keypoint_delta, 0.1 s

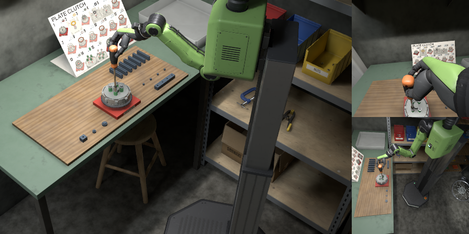R -204 1154 1585, -52 79 -32, -52 0 85, 21, tips 10 26 124, 24 62 125, 1 62 124, -11 43 56. Base. Camera 2317, 3 69 73, 100 -4 0

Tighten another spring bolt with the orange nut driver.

R500504502491498511507498486t511541481i497480491m504477489r500500500 B500500500
